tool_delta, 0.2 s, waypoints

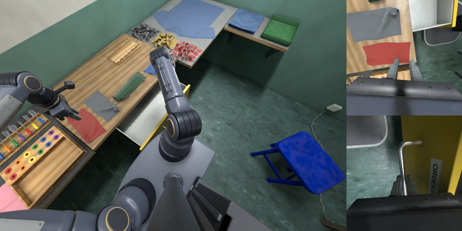R 2 823 319, -27 94 20, -78 -34 52, 12. L -448 502 223, 0 100 0, 64 0 -76, 26. Base. Head -55 66. Camera 1534, 0 91 41, 100 0 0

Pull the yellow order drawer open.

R502489497500502502488 L499500500 B500500500 E501500
